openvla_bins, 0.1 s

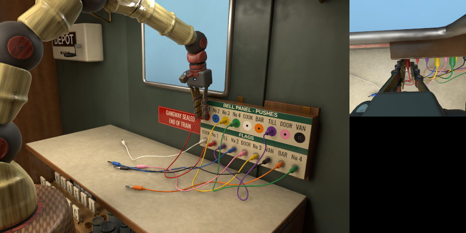R 109 -10 1075, 12 92 38, 71 18 -68, 14. Base. Camera 486, 1 -97 -25

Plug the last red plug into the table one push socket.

128 128 128 128 128 128 54 128 128 128
